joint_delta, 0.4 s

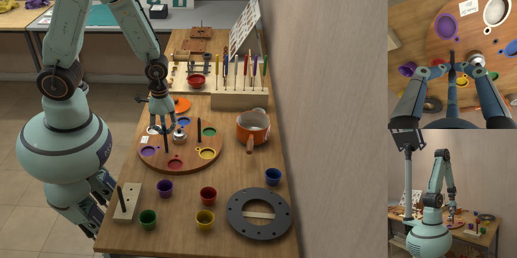R joints -4 13 140 -4 20 -37, 302 17 127, 1 -2 -100, 71 70 0, 7, tips 0 -11 146, 10 5 146, -10 6 146. Torso joints 298. Base. Camera 518 -928 882, -9 78 -62, 100 9 -3

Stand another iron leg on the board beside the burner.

R501516503495479504493t500514492i482490488m517490488
